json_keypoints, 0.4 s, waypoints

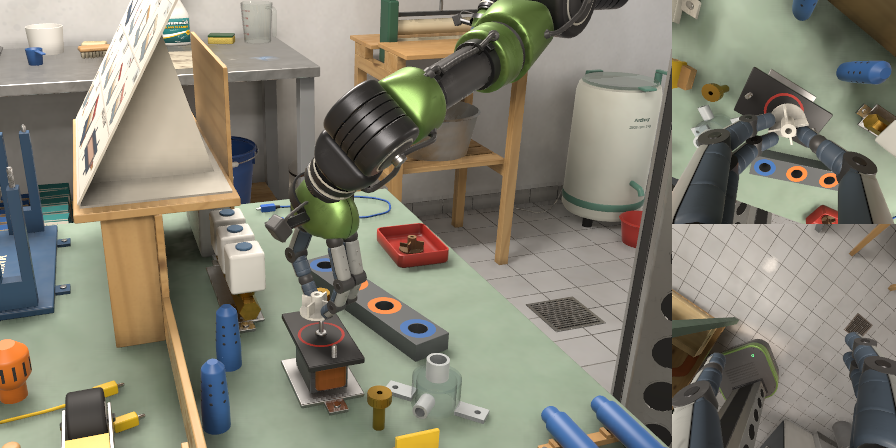R 327 -442 172, 16 -7 -99, -24 -97 3, 126, tips 0 -75 146, 12 74 147, -12 74 147. L 363 622 115, 0 0 -100, 87 -50 0, 21, tips 0 22 145, 12 -18 147, -12 -13 147. Base. Camera 121 1376 548, 27 -88 -39, -96 -29 1
{"right": {"points": [307.6, -433.7, 290.2, 344.1, -370.6, 170.1, 309.3, -512.5, 173.9], "thumb": [0.0, -74.8, 145.6], "index": [11.5, 73.6, 146.7], "middle": [-11.5, 73.6, 146.7]}, "left": {"points": [362.8, 621.6, 234.7, 380.5, 611.6, 114.7, 345.2, 631.8, 114.7], "thumb": [0.0, 22.4, 145.1], "index": [11.5, -17.9, 146.5], "middle": [-11.5, -12.6, 146.7]}, "base": [0.0, 0.0, 0.000]}

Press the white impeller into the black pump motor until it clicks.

{"right": {"points": [307.3, -433.5, 290.3, 343.9, -370.4, 170.2, 309.1, -512.3, 174.0]}, "left": {"points": [362.7, 619.7, 234.7, 374.0, 613.5, 114.7, 351.3, 626.4, 114.8], "thumb": [0.0, 11.3, 141.9], "index": [11.5, -9.1, 143.5], "middle": [-11.5, -3.7, 142.8]}, "base": [0.1, 0.1, 0.000]}
